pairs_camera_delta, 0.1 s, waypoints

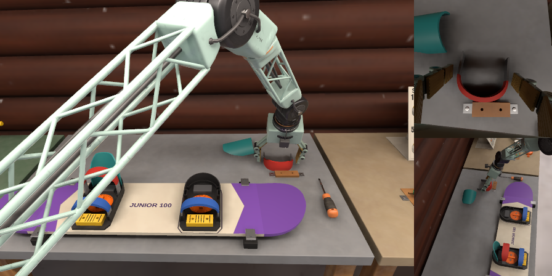R 292 84 1195, 9 58 81, 99 4 -14, 142. Camera 717, -3 -86 -51

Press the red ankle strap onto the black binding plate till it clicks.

position x=+0 y=-1 z=+0 rotation rx=+0.2 ry=-0.1 rz=+0.2 grip=-37
